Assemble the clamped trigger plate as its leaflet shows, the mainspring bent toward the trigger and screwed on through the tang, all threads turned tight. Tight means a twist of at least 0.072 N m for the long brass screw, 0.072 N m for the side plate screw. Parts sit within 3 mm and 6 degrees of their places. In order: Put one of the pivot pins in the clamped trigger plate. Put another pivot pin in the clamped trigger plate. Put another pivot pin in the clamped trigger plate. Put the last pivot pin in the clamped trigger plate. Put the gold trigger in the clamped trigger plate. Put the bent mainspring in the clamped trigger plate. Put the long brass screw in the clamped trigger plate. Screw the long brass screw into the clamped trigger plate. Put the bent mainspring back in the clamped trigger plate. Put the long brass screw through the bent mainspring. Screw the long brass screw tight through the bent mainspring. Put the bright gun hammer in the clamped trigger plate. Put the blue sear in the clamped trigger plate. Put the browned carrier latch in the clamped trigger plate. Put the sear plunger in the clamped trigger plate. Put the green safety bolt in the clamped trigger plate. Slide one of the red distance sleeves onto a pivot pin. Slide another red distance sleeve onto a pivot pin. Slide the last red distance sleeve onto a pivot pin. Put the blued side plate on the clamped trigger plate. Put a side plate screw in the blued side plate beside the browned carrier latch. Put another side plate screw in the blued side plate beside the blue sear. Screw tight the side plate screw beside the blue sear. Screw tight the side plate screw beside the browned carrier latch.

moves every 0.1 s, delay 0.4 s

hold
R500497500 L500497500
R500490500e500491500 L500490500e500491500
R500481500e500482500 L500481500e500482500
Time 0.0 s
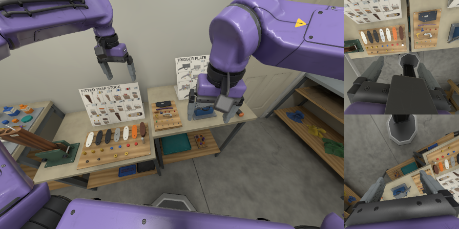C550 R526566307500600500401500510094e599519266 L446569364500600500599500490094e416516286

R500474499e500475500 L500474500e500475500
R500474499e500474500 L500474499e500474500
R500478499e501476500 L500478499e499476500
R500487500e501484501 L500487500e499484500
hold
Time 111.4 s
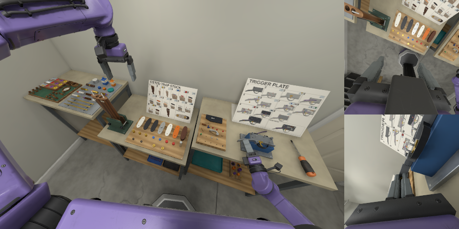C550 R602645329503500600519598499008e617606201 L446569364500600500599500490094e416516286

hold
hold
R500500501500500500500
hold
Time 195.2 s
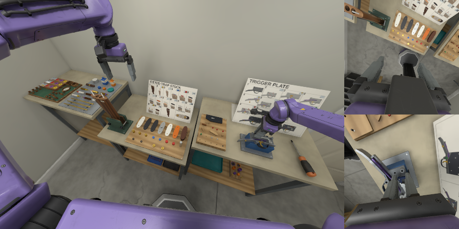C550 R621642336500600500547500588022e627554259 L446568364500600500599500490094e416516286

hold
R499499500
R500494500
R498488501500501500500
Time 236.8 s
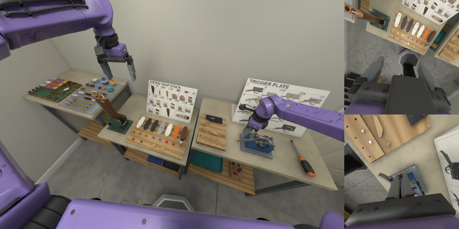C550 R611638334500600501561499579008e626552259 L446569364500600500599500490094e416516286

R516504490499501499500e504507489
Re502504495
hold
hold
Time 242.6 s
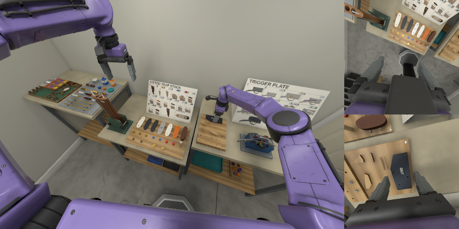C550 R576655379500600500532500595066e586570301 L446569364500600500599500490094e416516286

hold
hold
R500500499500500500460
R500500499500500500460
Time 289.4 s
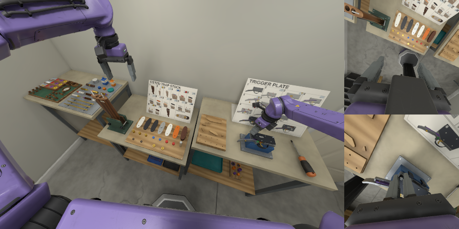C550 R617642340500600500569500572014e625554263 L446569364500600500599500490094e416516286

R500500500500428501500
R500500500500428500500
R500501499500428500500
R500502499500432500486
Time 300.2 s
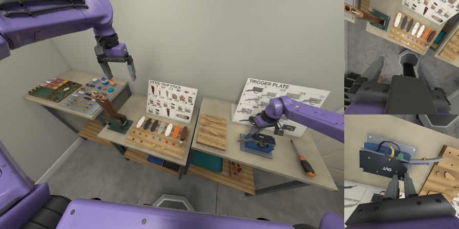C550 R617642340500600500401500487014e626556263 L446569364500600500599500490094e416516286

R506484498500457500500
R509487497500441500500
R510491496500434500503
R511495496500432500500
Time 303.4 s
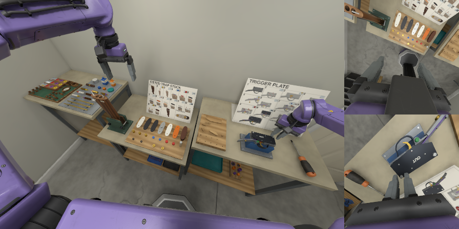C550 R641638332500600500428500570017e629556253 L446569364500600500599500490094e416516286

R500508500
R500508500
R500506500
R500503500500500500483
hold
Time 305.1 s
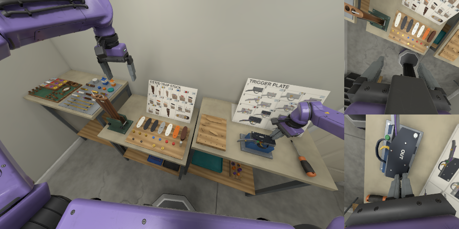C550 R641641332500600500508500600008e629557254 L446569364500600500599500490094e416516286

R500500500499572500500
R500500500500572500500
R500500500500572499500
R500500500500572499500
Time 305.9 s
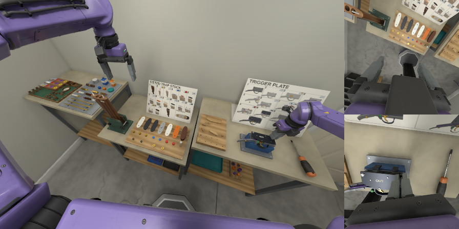C550 R641642332500600500594500465008e629557254 L446569364500600500599500490094e416516286

R499500500500572500500
R499500500500572500500
R499500500500572500500
R499500500500572500500
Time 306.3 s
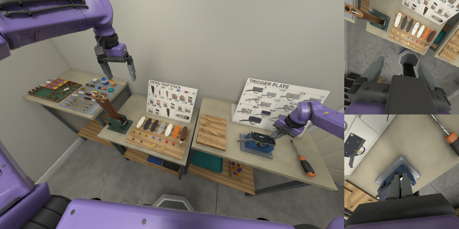C550 R641642332500600500544500410008e629557254 L446569364500600500599500490094e415516286

R499500500500572500500
R499500500500572500500
R499500500500572500500
R499500500500572500500
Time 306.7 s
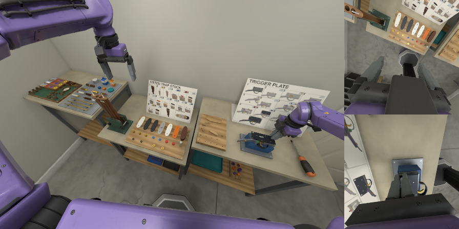C550 R641642332500600500459500409008e629558254 L446569364500600500599500490094e416516286

R500500500500568500500
R500500500500548500500
R500500500500525500500
hold
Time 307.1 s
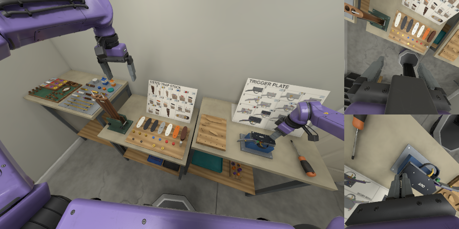C550 R641642332501600500402500483008e629558254 L446569364500600500599500490094e415516286

hold
hold
R499500500500500500510
R499500500500500500506
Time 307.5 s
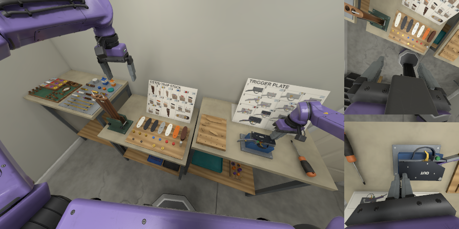C550 R641642332500600499401500514008e630558254 L446569364500600500599500490094e416516286

hold
hold
R500500500500496500500
R500500500500476500500
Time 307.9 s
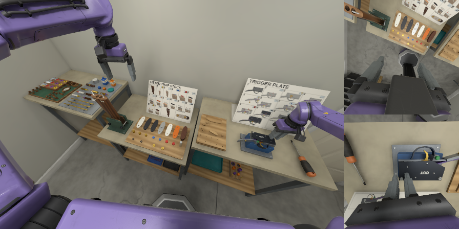C550 R641642332500600499401500515014e630558253 L446569364500600500599500490094e416516286

R500500500500453501500
R500500500500436501500
R500500500500429500500
R500500500500428500500
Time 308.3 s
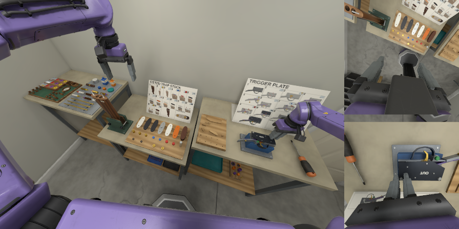C550 R641642332500600499400500499014e630558254 L446569364500600500599500490094e416516286

R500500500500428500500
R500500500500428500500
R500500500500428500500
R500500500500428500500
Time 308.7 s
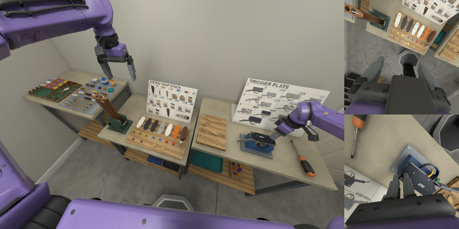C550 R641642332500600500434500425014e630558254 L446569364500600500599500490094e416516286

R500499500500428501500
R500499500500428501500
R500499500500428500500
R500500500500428500500
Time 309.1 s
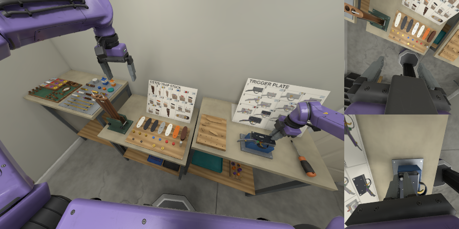C550 R641642332500600500514500401014e629558254 L446569364500600500599500490094e416516286

R500500500500428500500
R500500499500428500500
R500500499500428500500
R500500500500428500500
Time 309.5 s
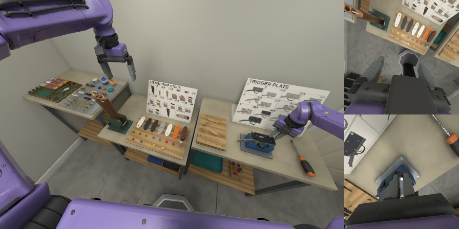C550 R641642332500600500585500447014e629558254 L446569364500600500599500490094e416516286

R500500500500428501500
R500500500500428501500
R500500500500428500500
R500500500500428500500
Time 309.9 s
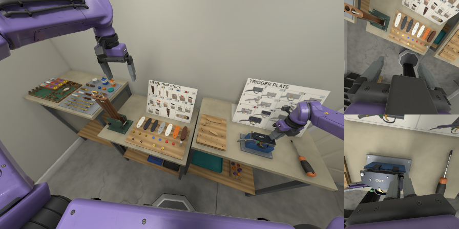C550 R641642332501600500595500531014e629557254 L446569364500600500599500490094e416516286

R500500500500428500500
R500500500500428500500
R500500500500428500500
R500500500500428500500
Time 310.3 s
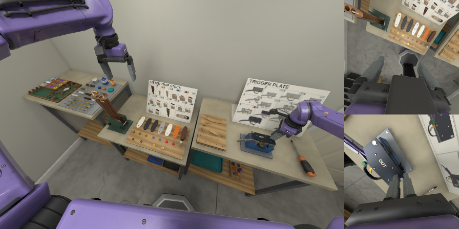C550 R641642332500600500538500593014e629557254 L446569364500600500599500490094e416516286

R500499500500432500486
R500499500500452500500
R499499500500475500500
hold
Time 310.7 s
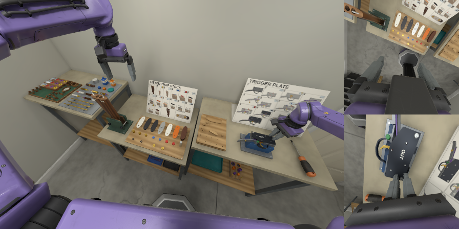C550 R641642332500600500454500589014e629557254 L446569364500600500599500490094e416516286

R499499500500503500500
R499499500500524500500
R499499500500547500500
R499500500500564500500
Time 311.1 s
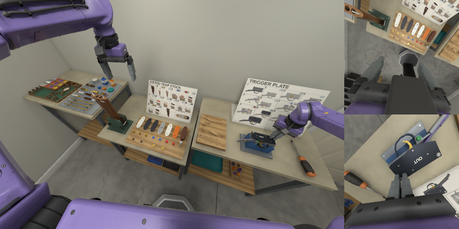C550 R641642332500600500428500570008e629557254 L446569364500600500599500490094e415516286

R499500500500570500500
R499500500500572500500e499498501
R499500500500572500500
R499500500500572500500
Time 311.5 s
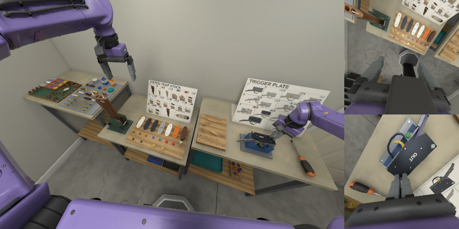C550 R641642332501600500466500594008e629557254 L446569364500600500599500490094e415516286

R499500500500572500500
R499500500500572500500
R499500500501572500500
R500500500501572500500
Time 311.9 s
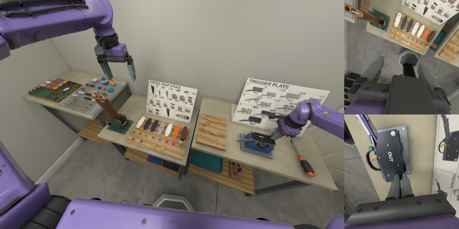C550 R641642332500600499558500581008e629557255 L446569364500600500599500490094e416516286

R500500500500572500500
R500500500500572500500
R500500500500572500500
R500500500500572500500
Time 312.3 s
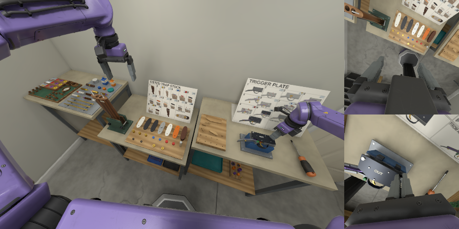C550 R641642332500600500598500518008e629557254 L446569364500600500599500490094e416516286

R500500500500572500500
R500500500500572500500
R500500500500572500500
R500500500500572500500
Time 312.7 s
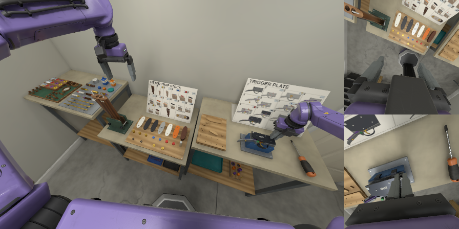C550 R641642332500600500570500429008e629558254 L446569364500600500599500490094e416516286

R500500500500572500500
R500500500500572500500
R500500500500572500500
R500500500500572500500
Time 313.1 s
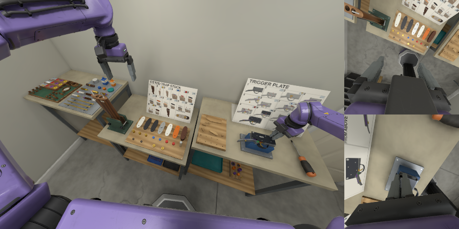C550 R641642332500600500491500400008e630558253 L446569364500600500599500490094e416516286

R500500500500572500500
R500500500500572500500
R500500500500569500500e499497502
R500500500500548500500
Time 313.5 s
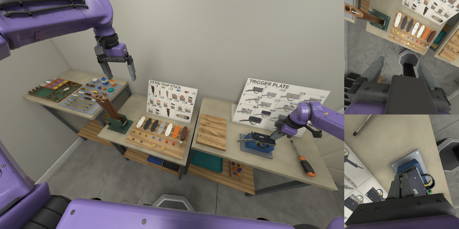C550 R641642332500600500425500434008e630559253 L446569364500600500599500490094e416516286

R500500500500525500500
hold
hold
hold
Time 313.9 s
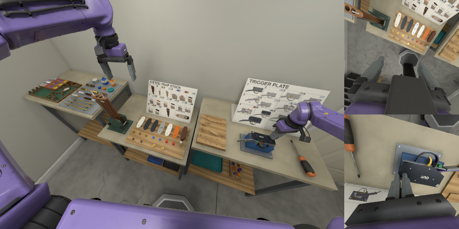C550 R641642332500600500400500507008e630558254 L446569364500600500599500490094e416516286

R500500500500500500510
R500500500500500500506
hold
hold
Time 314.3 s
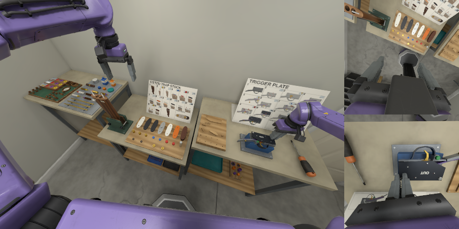C550 R641642332500600500401500514008e630558254 L446569364500600500599500490094e416516286

R500500500500496500500
R500500500500476500500
R499500500500453500500
R499500500500436500500
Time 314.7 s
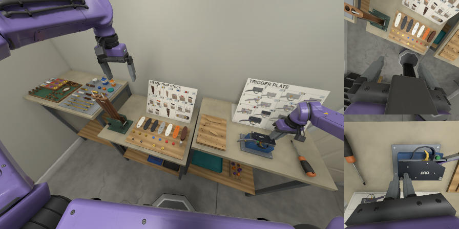C550 R641642332500600500401500514014e630558254 L446569364500600500599500490094e416516286

R500500500500430500500
R500500500500428500500
R500500500500428500500
R500500500500428500500
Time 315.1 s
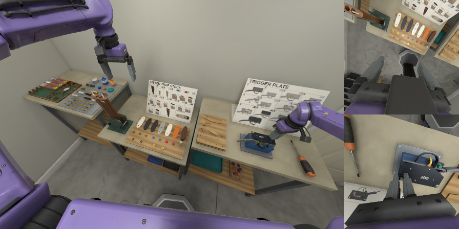C550 R641642332500600500408500460014e630558254 L446569364500600500599500490094e416516286

R500500500500428500500
R500500500500428500500
R500500500500428500500
R500500500500428500500
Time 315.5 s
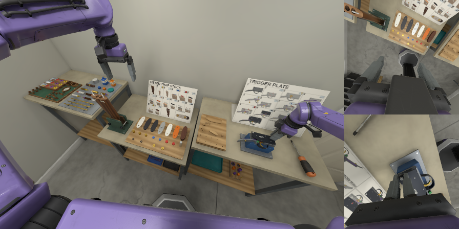C550 R641642332500600500471500404014e629558254 L446569364500600500599500490094e416516286

R500500500500428500500
R500500500500428500500
R500500500500428500500
R500500500500428500500
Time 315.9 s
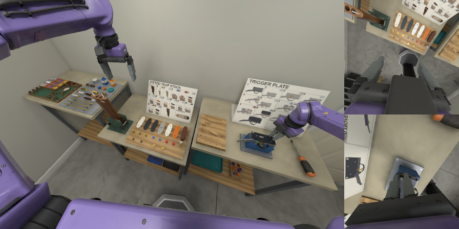C550 R641642332500600500545500411014e629557254 L446569364500600500599500490094e416516286

R500500500500428500500
R500500499500428500500
R500500499500428501500
R500500500500428501500
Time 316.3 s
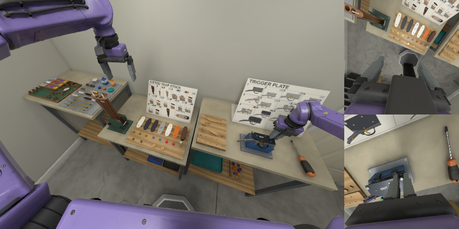C550 R641642332500600500597500477014e629557254 L446569364500600500599500490094e416516286

R500500500500428500500
R500500500500428500500
R499500500500428500500
R500500500500428500500
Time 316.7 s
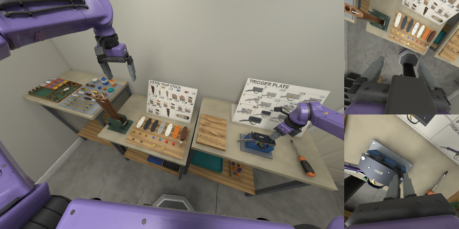C550 R641642332500600500574500568014e629557254 L446569364500600500599500490094e416516286

R500500500500428500500
R500500500500427500500
R500500500500431500486
R500500500500452500500
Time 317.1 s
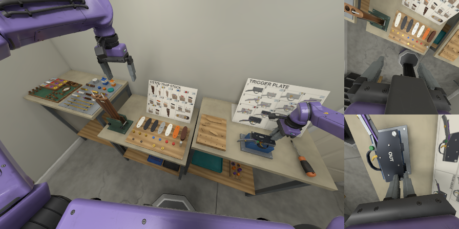C550 R641642332500600500507500600014e629557254 L446569364500600500599500490094e416516286

R500500500500475500500
hold
R500500500500503500500
R500500500500525500500
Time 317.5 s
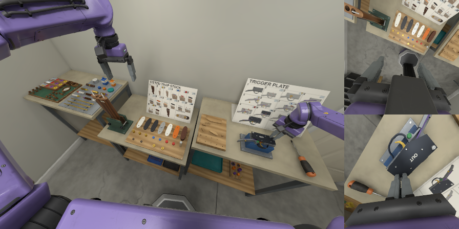C550 R641642332500600500431500572008e629557254 L446569364500600500599500490094e416516286

R500500500500548500500
R500500500500564500500
R500500500500570500500
R500500500500571500500
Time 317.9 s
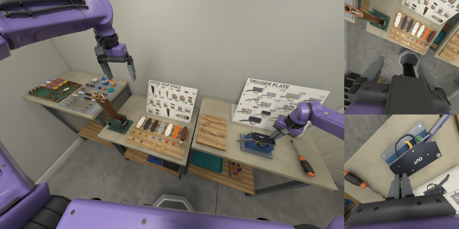C550 R641642332500600500440500580008e629557254 L446569364500600500599500490094e416516286

R500500500500572500500
R500500500500572500500
R500500500500572500500
R500500500500572500500
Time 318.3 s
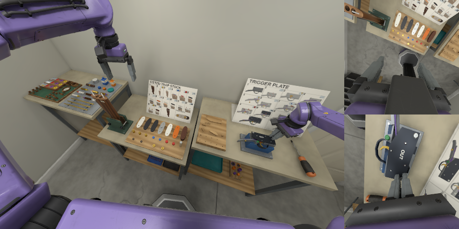C550 R641642332500600500508500600008e629557254 L446569364500600500599500490094e416516286

R500500500500572500500
R500500500500572500500e499497501
R500500499500572500500
R500500499500572500500
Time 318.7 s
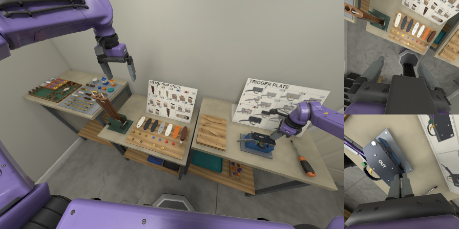C550 R641642332500600500587500549008e629558254 L446569364500600500599500490094e416516286

R500501499500572500500
R499501499500572500500
R499501499500572500500
R499501499500572500500
